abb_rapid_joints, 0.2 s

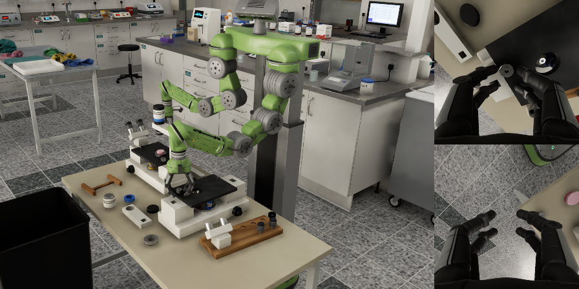R joints 75 -26 78 54 130 135 0, 179 -568 98, 0 0 -100, 58 81 0, 35, tips 18 -26 146, 18 25 147, -18 25 147, -18 -26 147. L joints -4 21 30 67 105 164 81, 581 161 154, 0 0 -100, -88 48 0, 31, tips 18 23 146, 18 -23 147, -18 -23 147, -18 23 147. Torso joints 662. Base. Camera 1373 1384 976, -57 -72 -39, -79 62 2
T_ROB_R: MoveAbsJ [75.3,-26.2,78.0,54.0,130.0,134.6,0.3], vmax, fine, tool0;
T_ROB_R: g_MoveTo 34.7;
T_ROB_R: Set_thumb [18.5,-25.6,146.4];
T_ROB_R: Set_index [18.4,25.1,146.6];
T_ROB_R: Set_middle [-18.4,25.1,146.8];
T_ROB_R: Set_ring [-18.4,-25.5,146.5];
T_ROB_L: MoveAbsJ [-4.2,21.3,29.9,67.2,105.5,164.1,80.8], vmax, fine, tool0;
T_ROB_L: g_MoveTo 30.6;
T_ROB_L: Set_thumb [18.1,23.4,146.3];
T_ROB_L: Set_index [18.4,-23.2,147.0];
T_ROB_L: Set_middle [-18.4,-22.8,146.6];
T_ROB_L: Set_ring [-18.4,23.2,146.7];
Set_torso [661.5];
Set_base [0.0,0.0,0.0];

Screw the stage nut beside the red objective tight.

T_ROB_R: g_MoveTo 35.1;
T_ROB_R: Set_thumb [18.5,-25.3,147.2];
T_ROB_R: Set_index [18.4,25.1,146.9];
T_ROB_R: Set_middle [-18.4,25.4,146.9];
T_ROB_R: Set_ring [-18.4,-25.8,146.6];
T_ROB_L: MoveAbsJ [-4.0,18.3,33.4,66.9,103.5,166.2,109.1], vmax, fine, tool0;
T_ROB_L: g_MoveTo 30.9;
T_ROB_L: Set_thumb [18.0,23.5,146.3];
T_ROB_L: Set_index [18.4,-23.1,147.0];
T_ROB_L: Set_middle [-18.4,-22.2,145.9];
T_ROB_L: Set_ring [-18.4,23.2,146.8];
Set_base [-0.1,0.1,0.0];
